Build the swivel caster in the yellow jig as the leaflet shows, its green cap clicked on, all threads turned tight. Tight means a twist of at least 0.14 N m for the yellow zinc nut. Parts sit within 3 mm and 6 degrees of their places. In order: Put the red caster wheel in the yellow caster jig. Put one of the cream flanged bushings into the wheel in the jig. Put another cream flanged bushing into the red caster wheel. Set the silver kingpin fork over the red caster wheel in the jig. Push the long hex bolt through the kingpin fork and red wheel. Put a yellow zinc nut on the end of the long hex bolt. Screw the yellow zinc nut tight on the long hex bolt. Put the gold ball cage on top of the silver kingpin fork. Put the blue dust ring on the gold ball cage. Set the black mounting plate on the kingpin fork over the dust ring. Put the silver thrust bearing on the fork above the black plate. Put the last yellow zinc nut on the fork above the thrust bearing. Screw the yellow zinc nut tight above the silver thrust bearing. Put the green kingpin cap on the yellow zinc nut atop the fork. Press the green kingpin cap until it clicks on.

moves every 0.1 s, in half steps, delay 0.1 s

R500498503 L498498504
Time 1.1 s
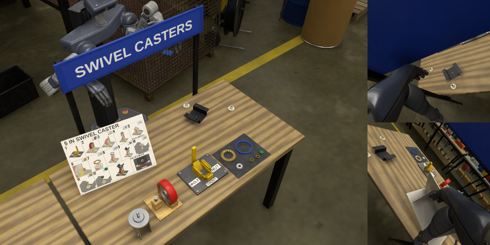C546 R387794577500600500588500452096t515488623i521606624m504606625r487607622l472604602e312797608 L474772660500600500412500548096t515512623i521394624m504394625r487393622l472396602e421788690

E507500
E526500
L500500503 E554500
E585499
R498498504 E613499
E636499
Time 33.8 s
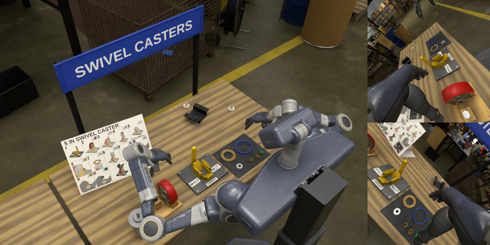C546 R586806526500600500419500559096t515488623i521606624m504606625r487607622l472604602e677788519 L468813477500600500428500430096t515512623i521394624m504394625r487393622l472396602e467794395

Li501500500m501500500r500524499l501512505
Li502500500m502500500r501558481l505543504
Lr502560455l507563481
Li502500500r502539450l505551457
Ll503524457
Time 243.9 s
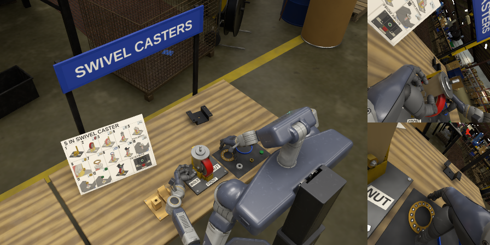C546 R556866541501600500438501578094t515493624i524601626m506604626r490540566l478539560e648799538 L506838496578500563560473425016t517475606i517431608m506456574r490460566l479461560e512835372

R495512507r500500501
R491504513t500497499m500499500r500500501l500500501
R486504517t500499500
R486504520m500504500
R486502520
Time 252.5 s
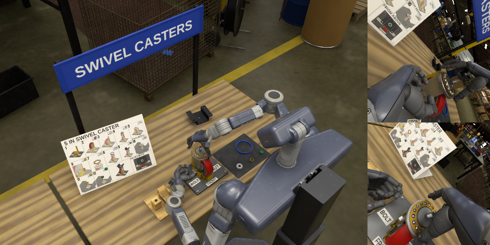C546 R514827517502600498415503552096t515488623i524602625m506607626r490540566l478539559e604774546 L505838496578500563560473425016t517475606i517431608m506456574r490460566l479461560e511835372

R534462511500502500500e531474505
R557484530500506500500
R578514545502510501500
R589538551502510501500e604524505
R592548553500510500500e609528494
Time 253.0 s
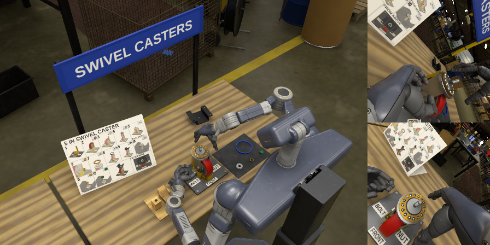C546 R528824524501600498418502557096t515488623i524602625m506607626r490540566l478539559e622774548 L505838496578500563560473425016t517475606i517431608m506456574r490460566l479461560e511835372

R592550553500510500500e612528484
R593550551500510500500e614524473
R592550550502510501500e607524463
R591550552503510500500e604520456
R592548553501510498500e596516448
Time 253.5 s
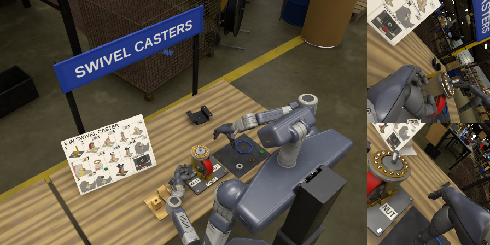C546 R553838539500600499423501564096t515488623i524602625m506607626r490540566l478539559e654781540 L506838496578500563560473425016t517475606i517431608m506456574r490460566l479461560e511835372

R591548552500512500500e588516442
R588550552502512501500e579512441
R580558547503508500500e560514447
R565564536501508498500e542520458
R539558520
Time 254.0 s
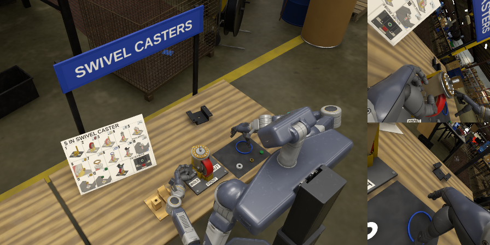C546 R578855554500600500430500572096t515488623i524602625m506607626r490540566l478539559e673785525 L506838496578500563560473425016t517475606i517431608m506456574r490460566l479461560e511835372

R516546509
R504526501
hold
hold
hold
